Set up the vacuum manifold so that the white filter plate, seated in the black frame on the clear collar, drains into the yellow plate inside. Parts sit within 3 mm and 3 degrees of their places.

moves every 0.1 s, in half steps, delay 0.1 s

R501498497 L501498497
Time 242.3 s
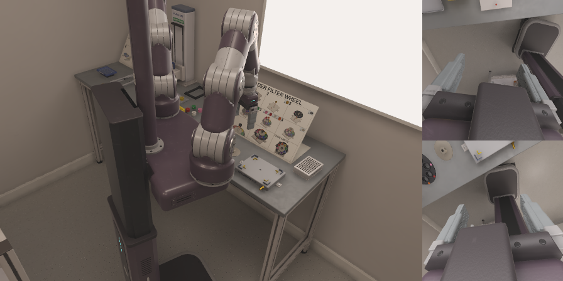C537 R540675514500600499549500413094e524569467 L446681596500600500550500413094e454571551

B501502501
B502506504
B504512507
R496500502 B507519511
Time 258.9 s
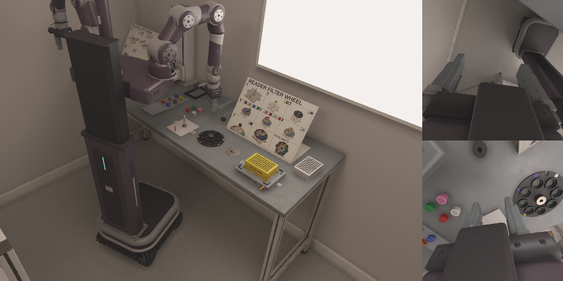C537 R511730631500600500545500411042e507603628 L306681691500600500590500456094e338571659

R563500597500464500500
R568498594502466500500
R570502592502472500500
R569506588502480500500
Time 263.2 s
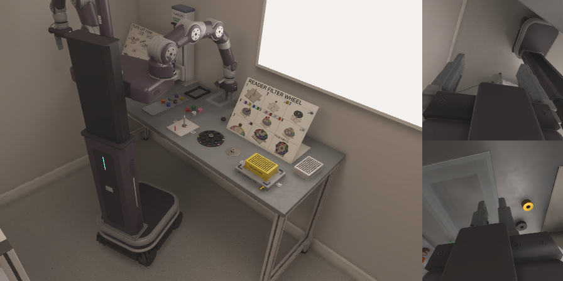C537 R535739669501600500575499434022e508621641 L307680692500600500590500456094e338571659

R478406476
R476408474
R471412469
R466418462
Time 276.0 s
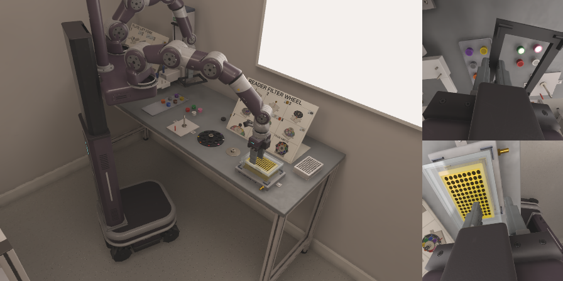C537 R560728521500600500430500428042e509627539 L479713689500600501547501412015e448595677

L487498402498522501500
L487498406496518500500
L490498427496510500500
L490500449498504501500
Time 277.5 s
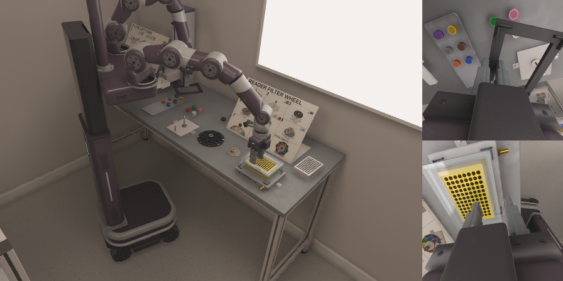C537 R560728520500600500430500428042e509627539 L476713663500600500532500405015e449591659

B502495500
B504487499
B507478499
B510468500
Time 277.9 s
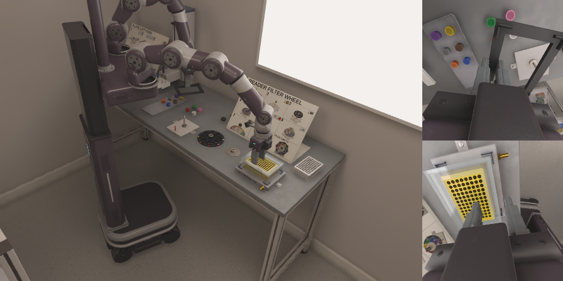C537 R562728518500600500430500428042e511628537 L478713661500600500532500405015e451591657

B513460500
B516453499
B517448499
B518444500
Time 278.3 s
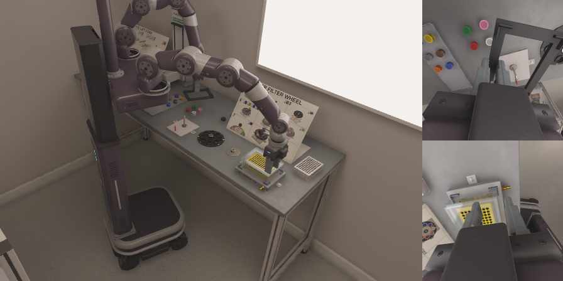C537 R577728504500600500430500428042e523628524 L493713647500600500532500405015e465591645

B519441500
B520439499
B520440499
B519442499
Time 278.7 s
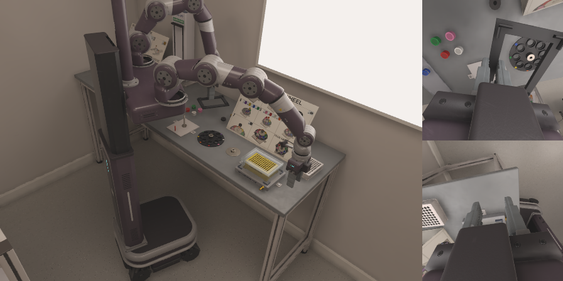C537 R599729481499600500430500429042e548628500 L516713625500600500532500405015e489591621

B518444499
B517449500
B515455500
B513462499
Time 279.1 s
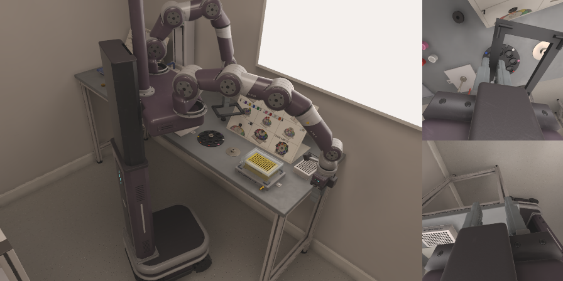C537 R615729466500600500430500429042e561627487 L531713609500600500532500405015e503591608

B510469499
B507478500
B504488500
hold
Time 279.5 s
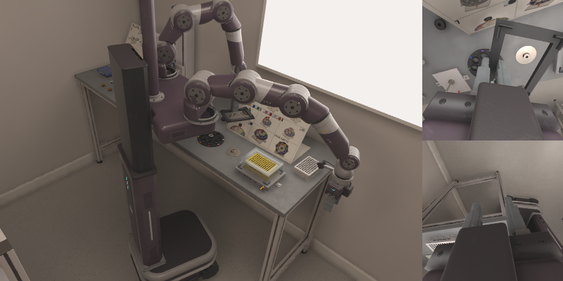C537 R624729457499600500430500429042e572627476 L541713600500600500532500405015e513591597

hold
hold
hold
hold
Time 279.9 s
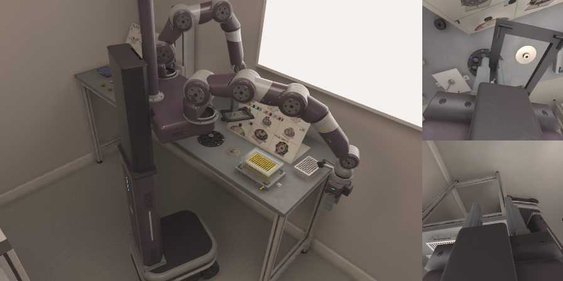C537 R623728457500600500430500429042e573627476 L540713601500600500532500405015e514591597

hold
hold
hold
hold
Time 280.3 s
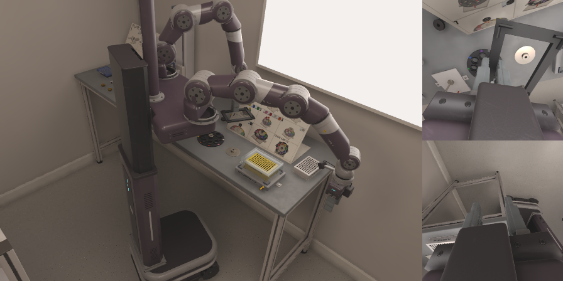C537 R624729457500600500430500429042e573627476 L541713600500600500532500405015e514591596

hold
L508502485500502500500
L517506467500506500500
L529512447499520498500
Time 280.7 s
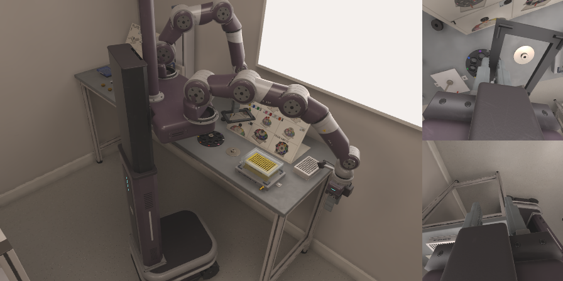C537 R624728457500600500430500429042e573627476 L542714598499600500530500405015e515592595

L538514429499532498500
L541516421499542498500
L543518420497546499500
L543518420497548499500
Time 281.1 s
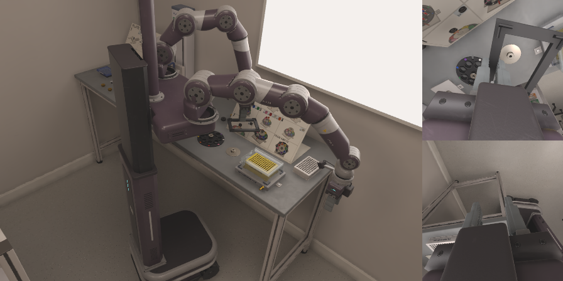C537 R624728457500600500430500429042e573627476 L551717582500600501504501400015e519597585

L544518419499550498500
L544518419499548498500
L544518419497548499500
L545518417497550499500
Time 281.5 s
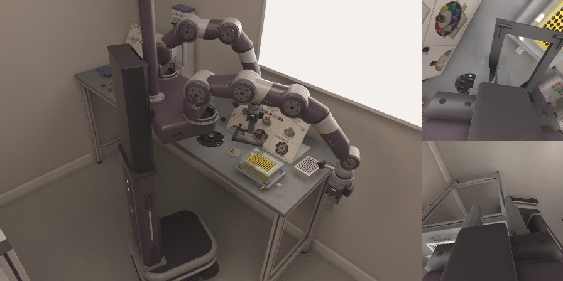C537 R624728457500600500430500429042e573627476 L561722564499600501468501405015e523605573

L546518418499548498500
L545518421498544496500
L541516426496538497500
L531514442497524499500
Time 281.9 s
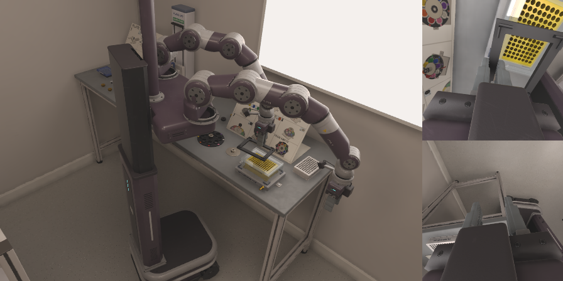C537 R624728457500600500430500429042e573627476 L571726546500600501437500422015e526616562

L520510461499510498500
L510504479499504498500
hold
hold
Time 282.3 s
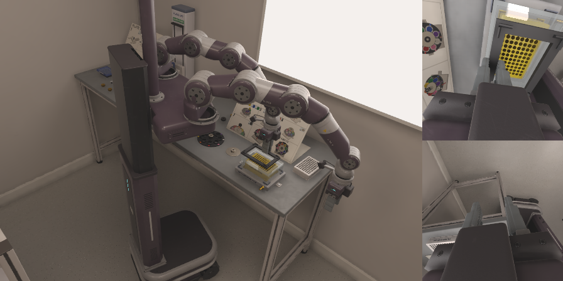C537 R624728457500600500430500429042e573627476 L575729538500600500431500428015e527624558

hold
hold
hold
L503500496504500498500
L508502494508498498500
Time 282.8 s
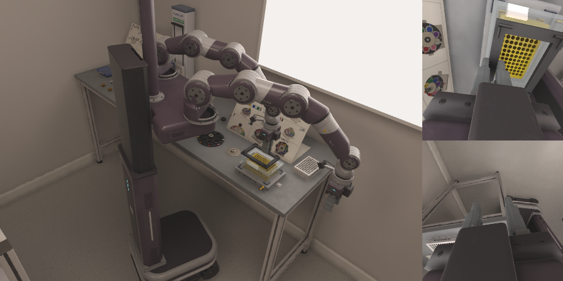C537 R624728457500600500430500429042e573627476 L575729538500600501431501428015e527624558

L508506494508498498500
L504510496507500496500
L501508497
L499504498502500499500
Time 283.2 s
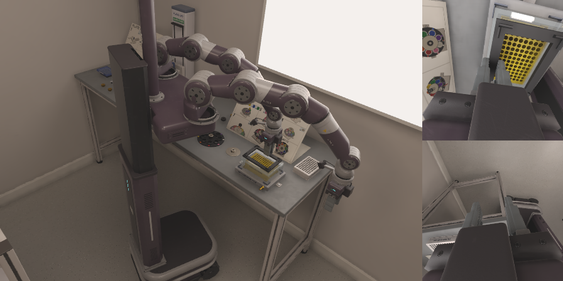C537 R624728457500600500430500429042e573627476 L577731537502600507432506427015e526629555

L498502496
L497502495
L497506495495500498500
L497510499490500498500
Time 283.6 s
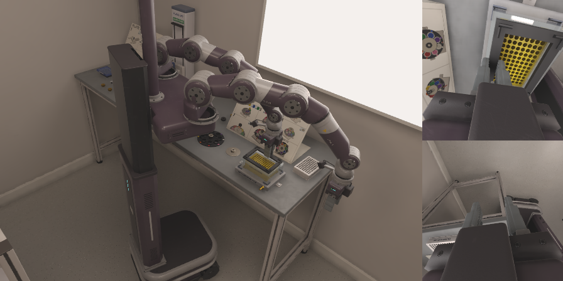C537 R624728457500600500430500429042e573627476 L577732535502600506432506427015e526631554

L497508504491500500500
L496504506494500501500
hold
hold
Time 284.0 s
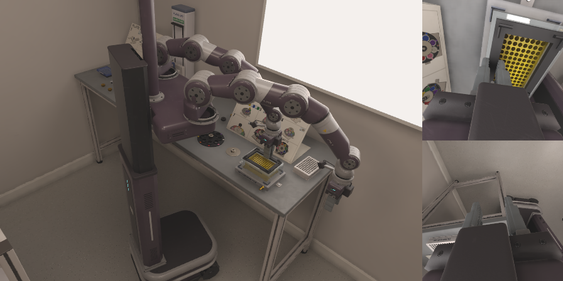C537 R624728457500600500430500429042e573627476 L577734536501600501431501427015e527631556

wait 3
L496498502
L495498503
hold
L496498502
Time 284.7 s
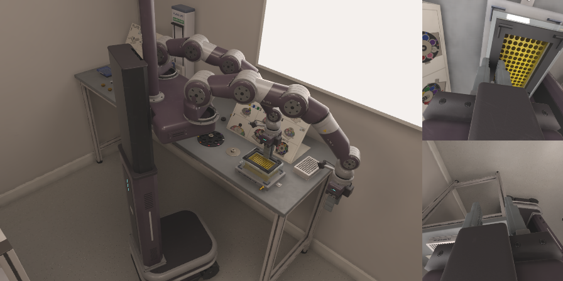C537 R624728457500600500430500429042e573627476 L577734536502600501432502427015e527631556

hold
L498498501499500498514
hold
hold
hold
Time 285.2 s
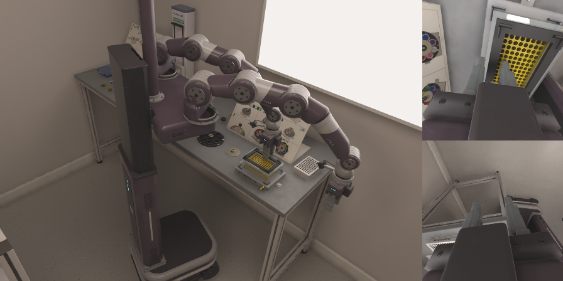C537 R624728457500600500430500429042e573627476 L577734536502600500432502427029e527631557

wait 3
R498498523500496500540 L496480502
R498498548500490500540 L495460507
R498498575500470500540 L488454529
R500500594500452500519 L479458556
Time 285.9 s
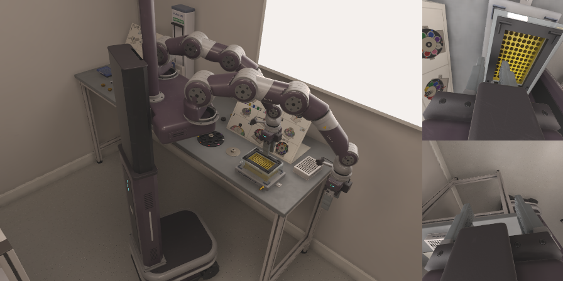C537 R624729467499600500439500421084e574625481 L576728539503600500432502427029e527623558

R501500603500442500500 L472472577501500502500
R499500604500434500500 L466486589
R501500603502432499500 L465496594
R501500600502434499500 L466498593499500503500
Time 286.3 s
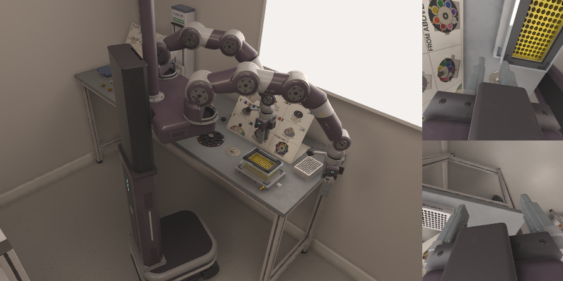C537 R625729489500600500483500402094e576622495 L570724557502600500432502427029e526612568

R501500600500434500500 L466498593
R500500601500436500500 L464498592502500504500
R501504603502434499500 L466498591
R501510600502434499500 L468498588
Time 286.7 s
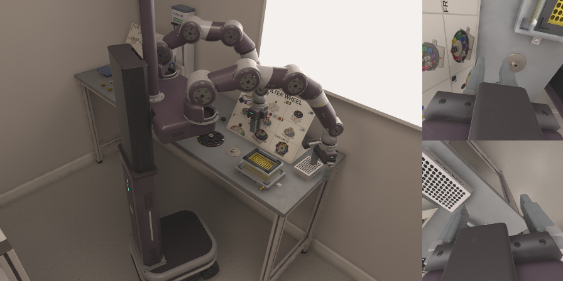C537 R626730509500600499527499404094e576623505 L564724575501600500432500427029e526609578

R501522598502438499500 L474498569
R500532589502446499500 L481500548
R501538564502466499500 L490500525
R499536538502486499500
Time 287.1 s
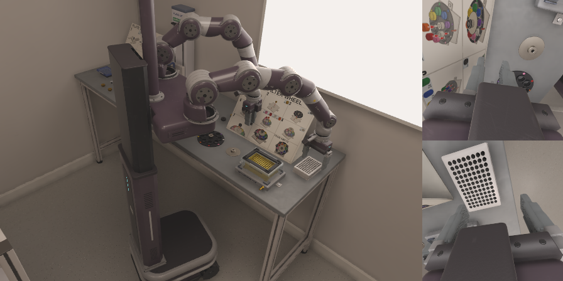C537 R627736529500600500566500425094e576631518 L560724589500600500432500427029e525606588

R497520517502496499500
R497506504
hold
R498496501499500498500 L496498502
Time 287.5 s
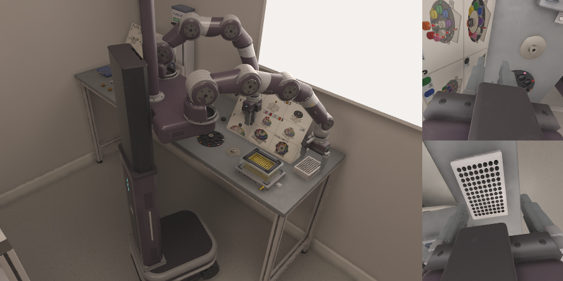C537 R627740533500600500569501427094e575637521 L560724589500600501432501427029e525606588

hold
hold
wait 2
R496498500
L500498500
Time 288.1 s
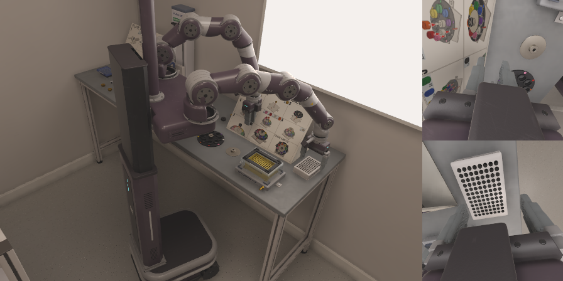C537 R627740533500600500569500427094e575637521 L560724589500600501432501427029e525606588

hold
hold
hold
R489510505
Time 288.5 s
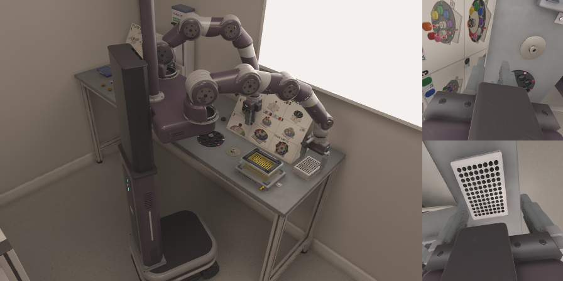C537 R627740533500600500569500427094e575637521 L560724589500600501432501427029e525606588

R481522512
R481526512500502500500
R488526508
R493524504500500500500
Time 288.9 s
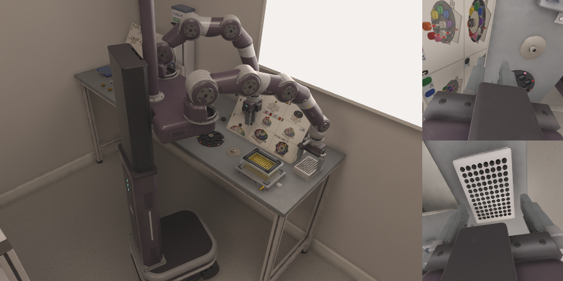C537 R624745535500600500568500427094e575639522 L560724589500600501432501427029e525606588

R496520502
R498518501
R497516499
hold
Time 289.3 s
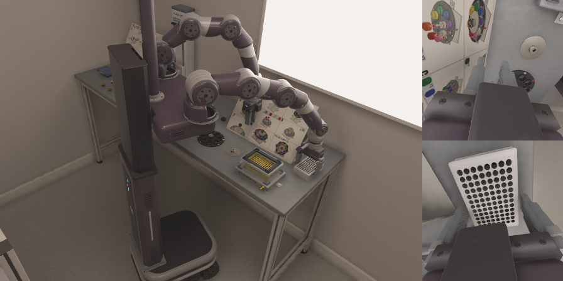C537 R624751535499600500568500427094e574646522 L560724589500600501432501427029e525606588

hold
R496498502
hold
R498496501500500500460
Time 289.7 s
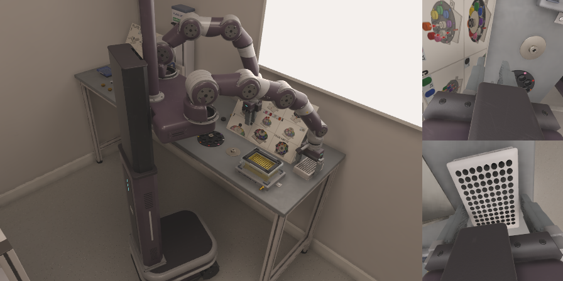C537 R624751535500600500568500427094e574647522 L560724589500600501432501427029e525606588

R497496499500500500460
R497498499500500500460
R498496501500500500490
R496496502500500500490
R496498502500500500490
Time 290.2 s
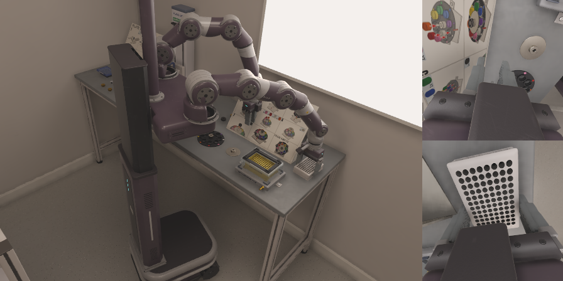C537 R624751535499600500568500427084e574647522 L560724589500600501432501427029e525606588

hold
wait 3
R497478499
R496454500
R491426500500506500500
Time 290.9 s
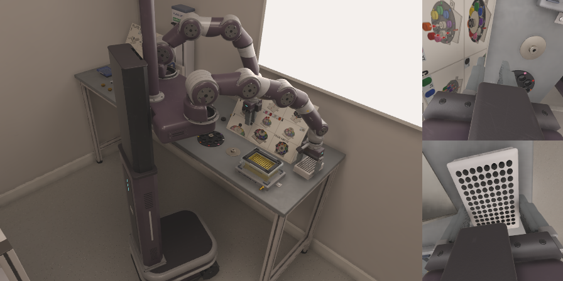C537 R624749535500600500568500427084e574645522 L560724589500600501432500427029e525606588

R484408499500516500500
R472402498500536500500
R458410497499552503500
R444422495499560503500
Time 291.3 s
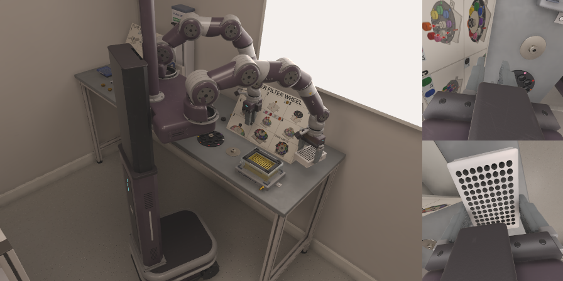C537 R620730535501600500552500415084e574624522 L560724589500600501432500427029e525606588

R430434495501564502500
R419450494501564502500
R413464492500564504500
R409480492500564504500
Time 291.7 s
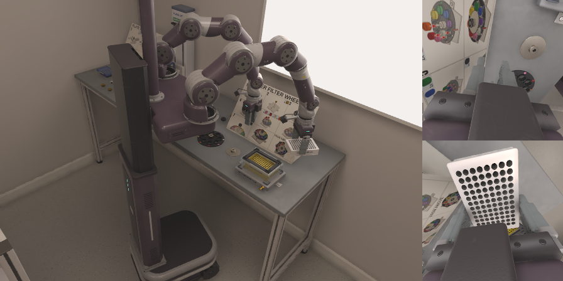C537 R603717533500600500501500400084e565601522 L560724589500600500432500427029e525606588

R407494493501564502500
R409508492500562500500
R406518492500562500500
R409526492501558502500
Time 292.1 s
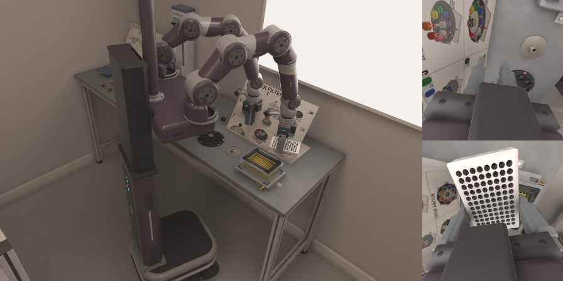C537 R585718532500600500459500409084e560596523 L560724589500600500432500427029e525607588

R413532492501552502500
R432528494500534500500
R451518496500516500500
R472508498
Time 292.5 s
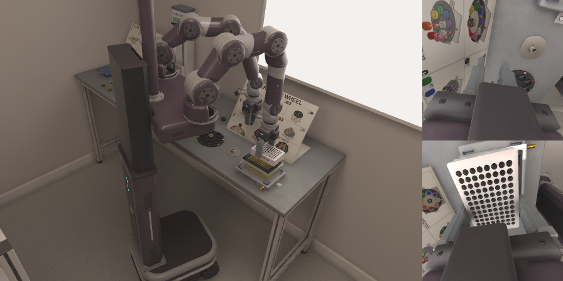C537 R569724530500600500432500427084e557597526 L560724589500600501432500427029e525607588

hold
hold
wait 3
R498500501
hold
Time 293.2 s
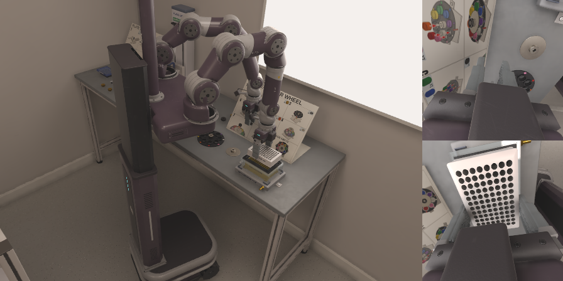C537 R567725530500600500431500427084e557598527 L560724589500600501432501427029e525607588

hold
hold
R493506504
R490514507500502500500e512514514 Le498502501
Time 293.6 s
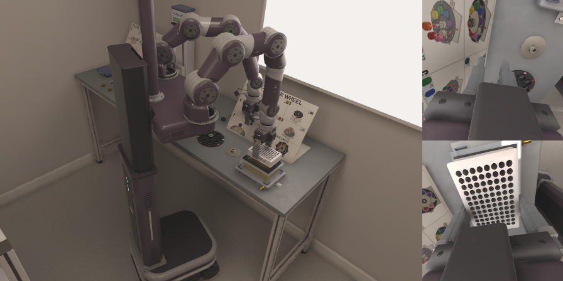C537 R567725530500600500431500427084e557598527 L560724589500600501432501427029e525607588

R492516506
R495516503499500498500
R497514499
R497510499
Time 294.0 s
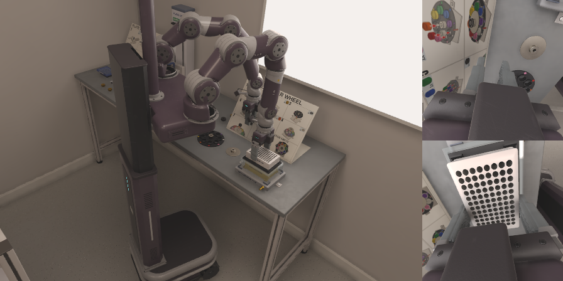C537 R566729531500600500431500428084e559602529 L560724589500600500432501427029e525607588

R497506499
hold
hold
R498500501502500499510
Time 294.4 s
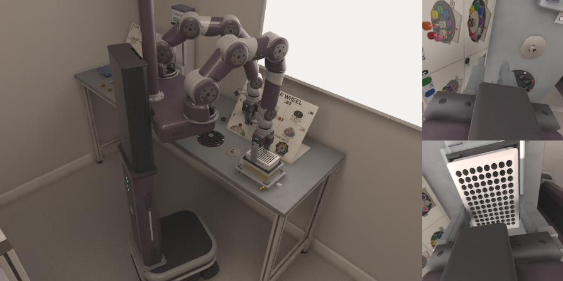C537 R566731531500600500431500428084e560603529 L560724589500600501432501427029e524607588

hold
hold
hold
hold
hold
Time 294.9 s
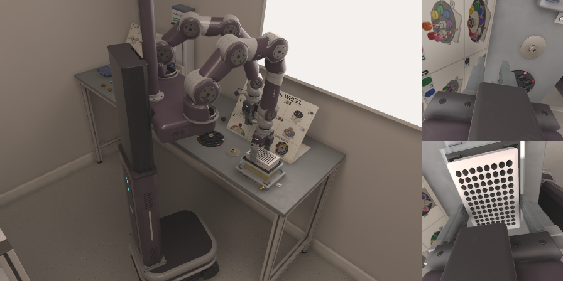C537 R566731531500600500431500428094e560604529 L560724589500600501432501427029e524607588

R497478499
R497456499
R493434499
R487418496
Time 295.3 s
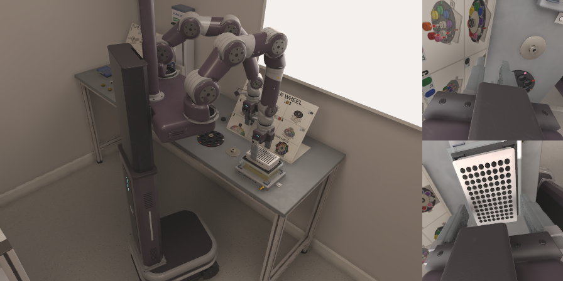C537 R566724531500600500431500428094e558599528 L560724589500600500432500427029e525607588

R475412490
R467416488
R470436489
R477458489
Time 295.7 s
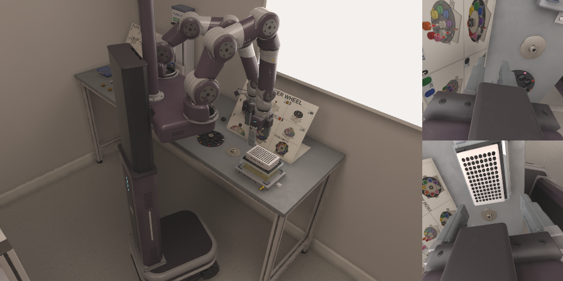C537 R561706529501600501431501428094e547582524 L560724589500600500432500427029e525607588

R486478494
R495492498
hold
hold
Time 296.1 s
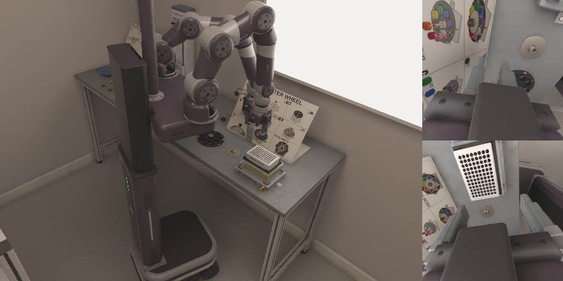C537 R558702528500600500431501428094e543577522 L560724589500600500432500427029e525607588

hold
hold
hold
hold
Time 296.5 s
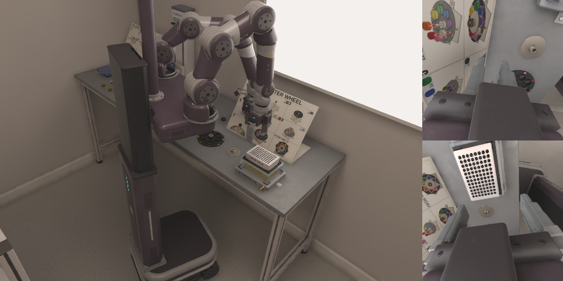C537 R558702528500600500431500428094e543577522 L560724589500600501432501427029e525607588

hold
hold
hold
